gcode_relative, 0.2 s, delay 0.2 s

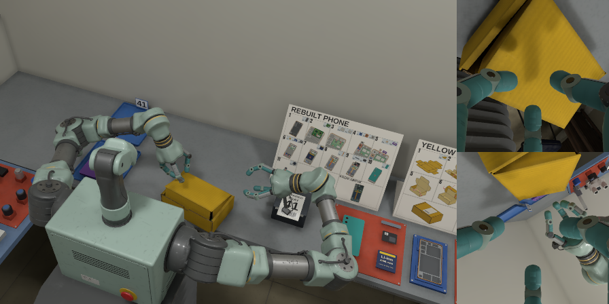R 472 -215 994, 4 88 -47, -45 44 78, 58, tips 0 -38 146, 32 18 146, -32 18 146. L 457 36 951, 5 -33 -94, 89 -41 19, 35, tips 0 27 146, 22 -12 145, -22 -13 146. Base. Camera -528 -425 2151, 68 20 -71, 34 -94 6

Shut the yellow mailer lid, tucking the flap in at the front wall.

T1 G91 G1 X-8.7 Y-28.9 Z-2.5 A6.4 B5.2 C-8.6 S45.1
T1 M100 (thumb) 0.0 1.0 0.6
T1 M100 (index) 0.2 0.3 1.5
T1 M100 (middle) -0.1 0.3 1.5
T2 G91 G1 X7.9 Y-11.5 Z7.6 A5.0 B1.2 C3.8 S31.1
T2 M100 (thumb) 0.0 -1.4 -0.2
